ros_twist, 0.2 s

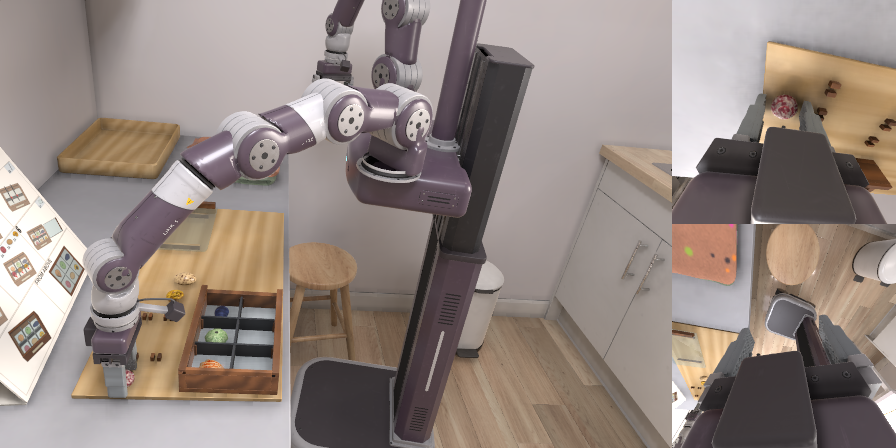R 237 -377 1076, 0 0 -100, -83 -56 0, 94. L 459 551 822, 1 -1 -100, 18 -98 1, 50. Base. Camera 118 1144 1488, 3 -88 -47, -99 -10 12

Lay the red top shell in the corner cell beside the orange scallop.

right_twist: {linear: {x: 0.000, y: 0.000, z: 0.000}, angular: {x: 0.00, y: 0.00, z: 0.00}}
right_gripper: {position: 0.094}
left_twist: {linear: {x: 0.002, y: -0.003, z: -0.001}, angular: {x: 0.00, y: 0.00, z: 0.00}}
left_gripper: {position: 0.050}
cmd_vel: {linear: {x: 0.000, y: 0.000}, angular: {z: 0.00}}
